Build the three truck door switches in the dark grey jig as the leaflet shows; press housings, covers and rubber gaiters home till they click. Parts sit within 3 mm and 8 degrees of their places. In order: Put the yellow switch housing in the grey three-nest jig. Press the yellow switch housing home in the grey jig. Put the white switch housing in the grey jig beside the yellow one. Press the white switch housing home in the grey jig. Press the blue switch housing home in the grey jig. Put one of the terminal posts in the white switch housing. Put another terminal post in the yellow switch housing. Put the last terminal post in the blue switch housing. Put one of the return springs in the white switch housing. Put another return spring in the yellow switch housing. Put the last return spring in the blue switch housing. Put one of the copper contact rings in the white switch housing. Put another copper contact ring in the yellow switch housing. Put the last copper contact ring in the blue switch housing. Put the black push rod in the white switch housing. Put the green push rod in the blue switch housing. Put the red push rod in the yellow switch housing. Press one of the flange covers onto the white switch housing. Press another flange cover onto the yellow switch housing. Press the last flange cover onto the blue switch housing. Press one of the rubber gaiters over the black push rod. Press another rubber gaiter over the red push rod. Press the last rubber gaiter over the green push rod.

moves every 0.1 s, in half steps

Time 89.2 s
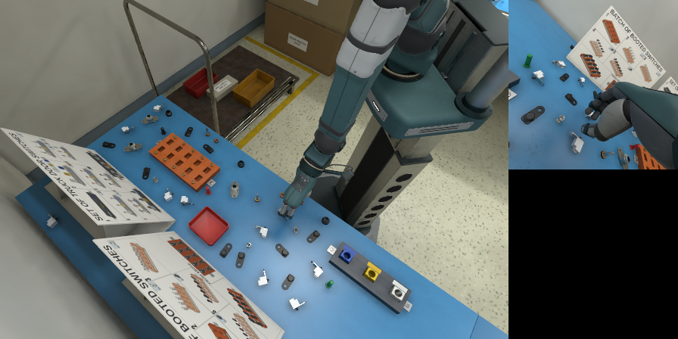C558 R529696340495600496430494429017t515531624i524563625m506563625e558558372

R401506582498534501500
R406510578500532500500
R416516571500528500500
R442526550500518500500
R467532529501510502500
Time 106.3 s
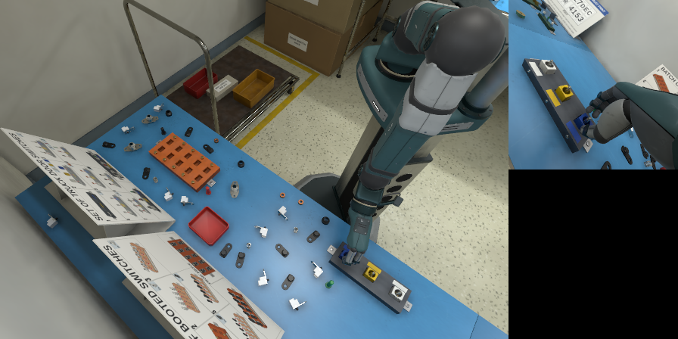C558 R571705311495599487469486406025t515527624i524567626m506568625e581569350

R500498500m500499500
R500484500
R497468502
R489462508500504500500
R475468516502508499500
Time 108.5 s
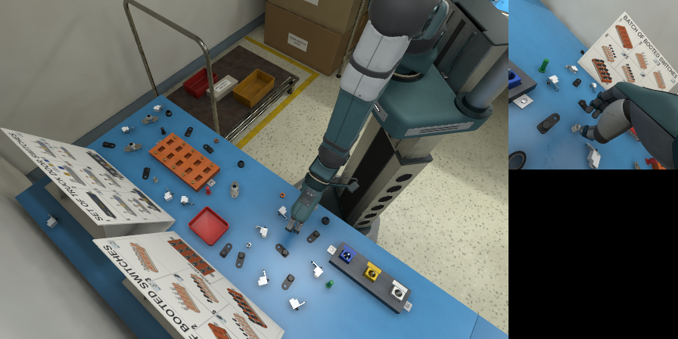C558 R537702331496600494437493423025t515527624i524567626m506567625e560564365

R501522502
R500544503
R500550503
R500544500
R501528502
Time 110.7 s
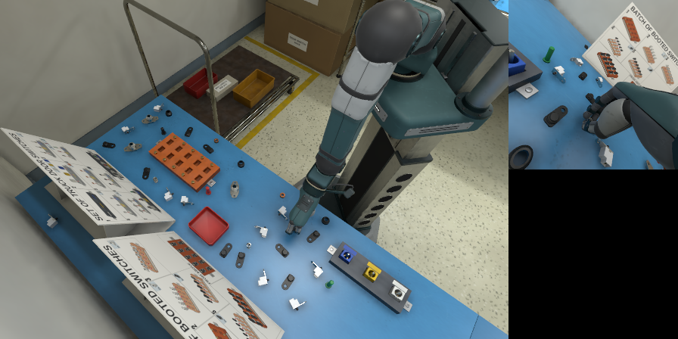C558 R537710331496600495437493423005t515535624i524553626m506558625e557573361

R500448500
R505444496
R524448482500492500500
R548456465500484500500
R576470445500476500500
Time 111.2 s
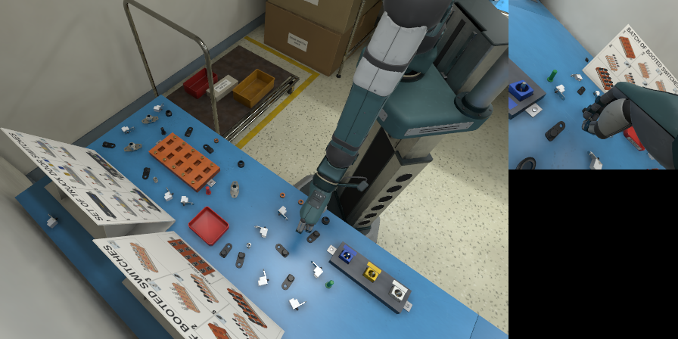C558 R544697326496600494443493418005t515535624i524553626m506558625e564560365

R597484429500470500500
R607490422500468500500
R610490420499468498500
R611490422499470498500
R611490422499470498500
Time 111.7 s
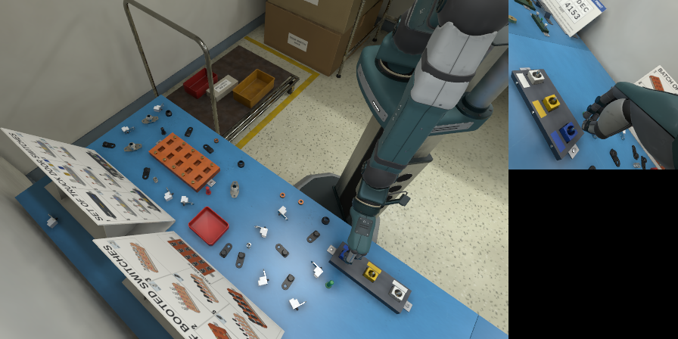C558 R571694306498600493469493405005t515535624i524553626m506558625e582558357

R612490419500470500500
R611492422500472500500
R606496425499476498500
R597502432499478498500
R567516453499486498500
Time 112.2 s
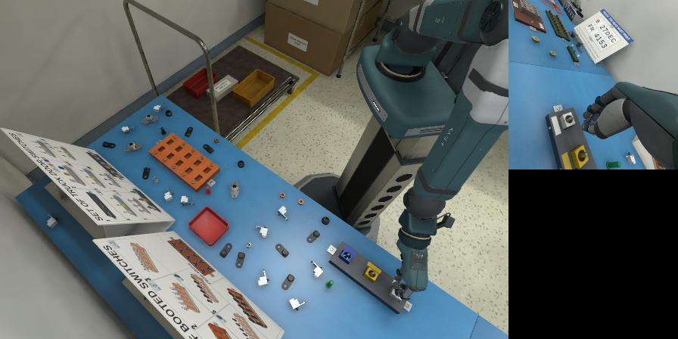C558 R597694287499600493492493401005t515535624i524553626m506558625e598560352

R538528475499492498500
R517522493
R507508500
hold
hold
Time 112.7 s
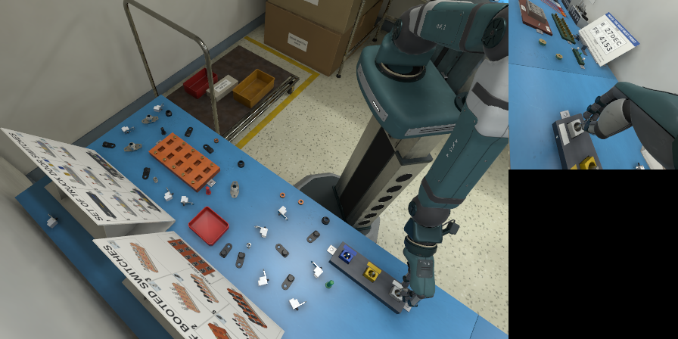C558 R601697285500600493493493400005t515535624i524553626m506558625e601564349

hold
hold
hold
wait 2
R500508500
R503518500
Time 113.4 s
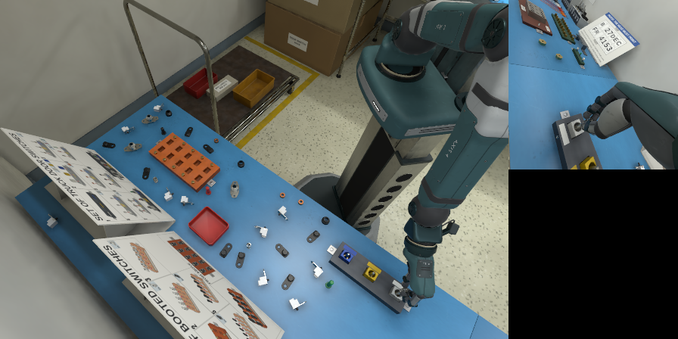C558 R601698285500600493493493400005t515535624i524553626m506558625e601565348

R503524500
R500524500
R498524501
R500524503
R500516500
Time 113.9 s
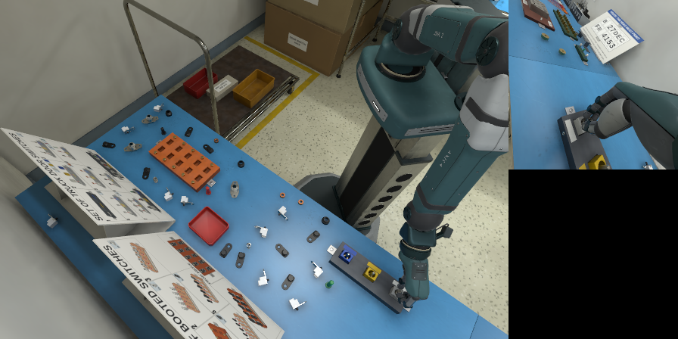C558 R601704285500600493493493400005t515535624i524553626m506558625e601570345

hold
hold
hold
Rt500501500i500499500
Rt500501500i500499500m500499500
Rt500498500i500502500m500502500
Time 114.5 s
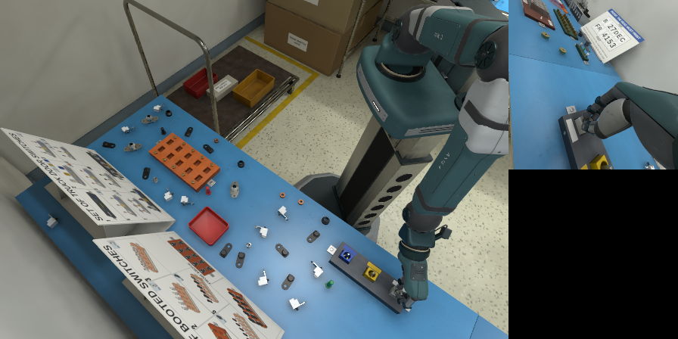C558 R601705285500600493493493400006t515534625i524553626m506558625e601571345

Rt500496500i500505500m500505500
Rt500490500i501515500m500511500
Rt500493500i500513499m500508500
Rt500496500i499508499m500504500
Ri499502500
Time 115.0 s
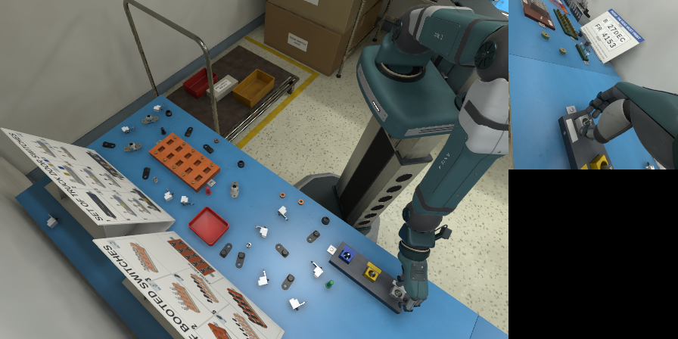C558 R601705285500600493493493400026t515526625i524567625m506567625e601571345

hold
hold
R500490500
R500472500
R489458505
R469456512500504503500
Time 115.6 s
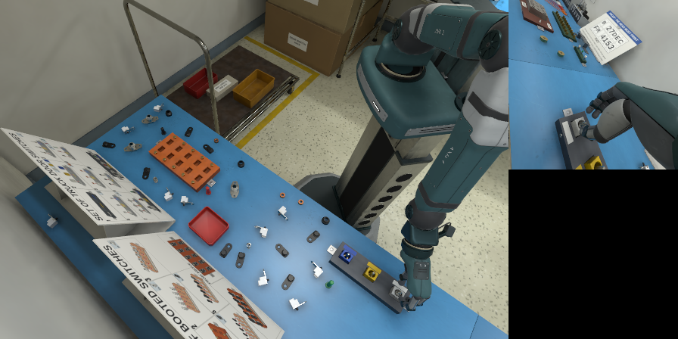C558 R600700285500600493493493401026t515526625i523567626m506567625e600567347

R438466523501510504500
R405482532501516504500
R384494538502518506500
R376500541502520506500
R375502542500520507500
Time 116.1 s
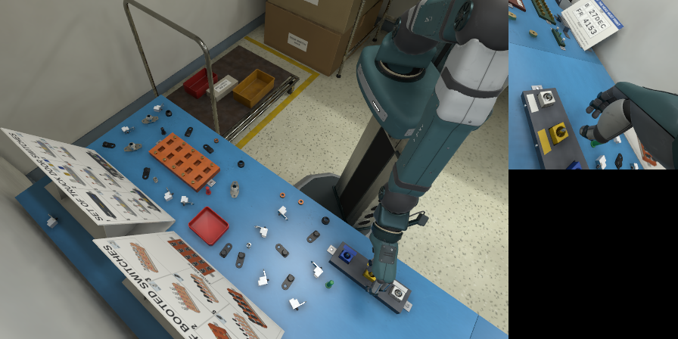C558 R576695293495600494480493402026t515526625i523567626m506567625e588561353

R373502543500520507500
R373502543502522506500
R371502544502522506500
R373502546503520508500
R373502546503520508500
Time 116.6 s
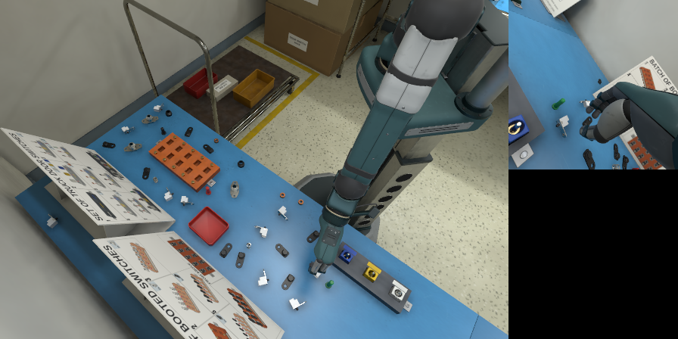C558 R543696304488599497462492408026t515526625i523567626m506567625e570562359

R371502544503520508500
R373502543505518506500
R376506543505518506500
R382510542504516505500
R402518535504512505500
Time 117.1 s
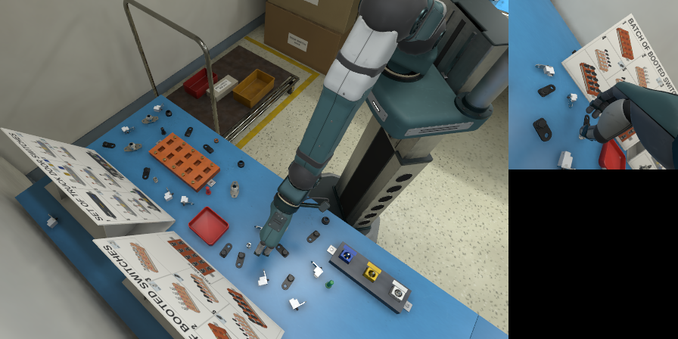C558 R510698315483599503447493415026t515526625i523567626m506567625e555567367

R438528523501508504500
R469528512500504503500
R489514505
R497502502
hold
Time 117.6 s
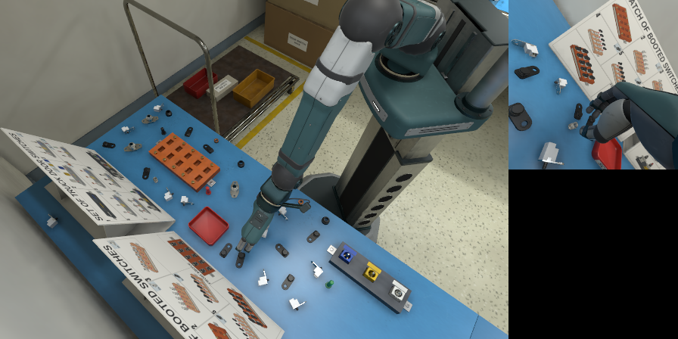C558 R501702318482598504444493417026t515526625i523567626m506567625e550572368

hold
R500522500
R498546501
R498554501
R499546498
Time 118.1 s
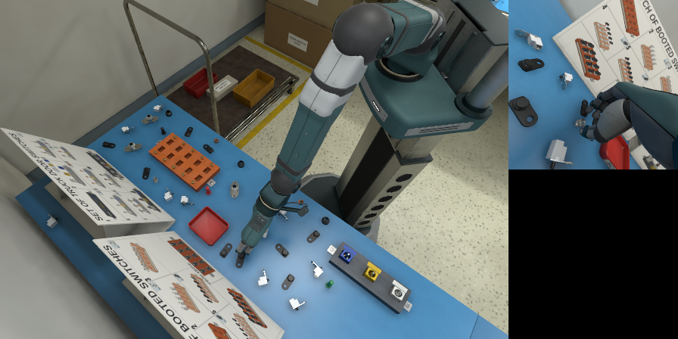C558 R501710318482598504444493417026t515526625i523567626m506567625e548578366

R501528502
hold
hold
hold
Rt500506500i500494500m500495500
hold
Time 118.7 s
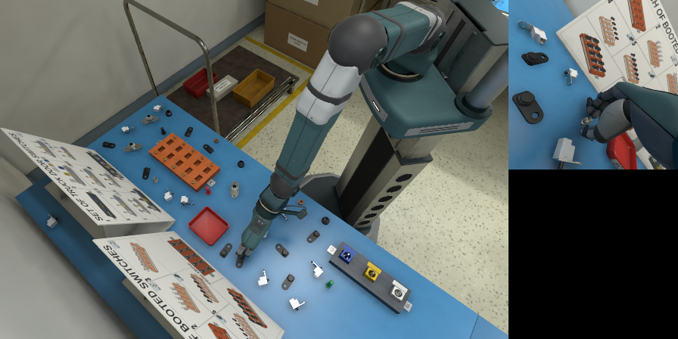C558 R501713318482598504444493417023t515527625i524566626m506566625e547581365

Rt500506500i500493500m500495500
R500500500t500505500i500493500m500495500
Rt500505500i500493500m500495500
Rt500505500i500493499m500495500
Rt500505500i500493499m500495500
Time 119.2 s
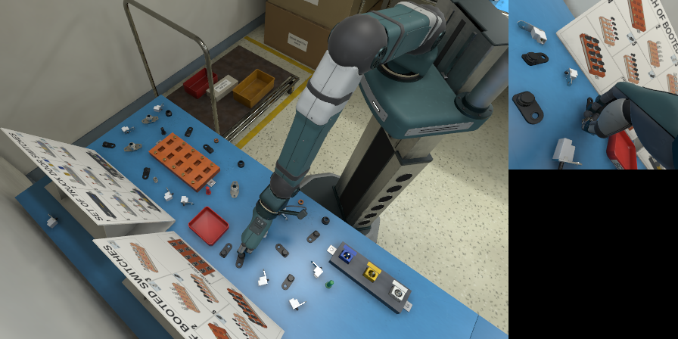C558 R501713318482598504444493417006t515535625i524555626m506558625e547581365

Rt500502499i500498499m500499500
Rt500505498i499498499m500499499
hold
R500490500
R500472500t501504499
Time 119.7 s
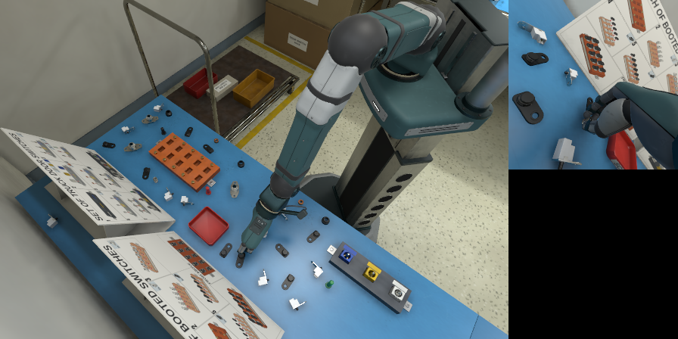C558 R501713318482598504444493417005t515536624i524554626m506558625e547581365

R500458500
R500448500
R513448498
R534452492500494500500
R565462485500490497500
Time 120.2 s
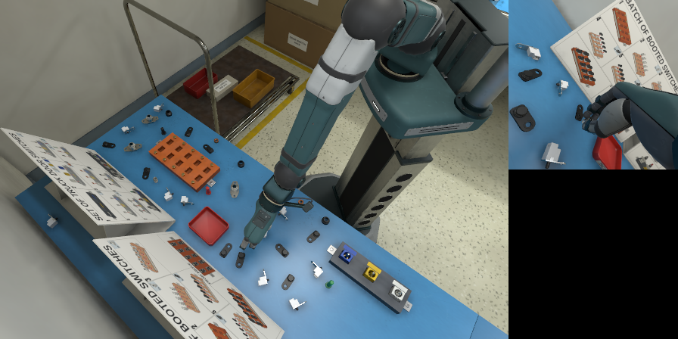C558 R504700318481598503446492416005t515536624i524555626m506558625e552570368

R596476475500486497500
R615486471499482498500
R621490469499480498500
R624492469498478497500
R625492468499478496500
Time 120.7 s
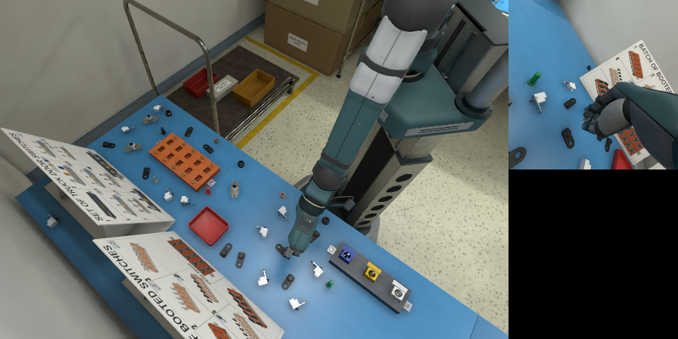C558 R533696311483599499460492409005t515536624i524555626m506558625e566562362

R625492468499476496500
R624492467499476496500
R624492467499476496500
R625492468499476496500
R624496469499476496500
